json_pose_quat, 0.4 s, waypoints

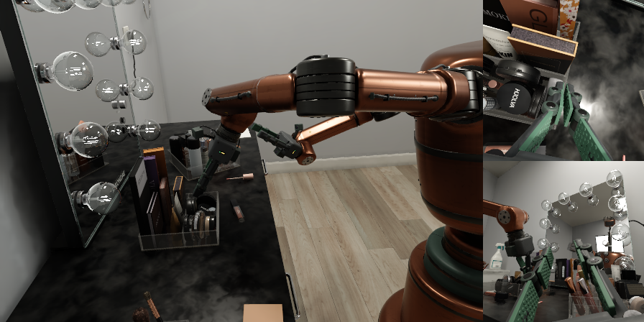R 679 244 115, 17 81 57, 90 -37 25, 40. L 621 586 53, 34 36 -87, 72 -70 -1, 2. Camera -116 1161 564, 63 -65 -42, -73 -68 -5
{"right": {"position": [0.679, 0.244, 0.115], "rotation": [0.445, -0.311, -0.346, -0.765], "gripper": 0.040}, "left": {"position": [0.621, 0.586, 0.053], "rotation": [0.105, -0.890, -0.375, -0.237], "gripper": 0.002}}

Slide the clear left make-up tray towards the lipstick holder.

{"left": {"position": [0.651, 0.556, 0.053], "rotation": [0.102, -0.892, -0.369, -0.238], "gripper": 0.000}}
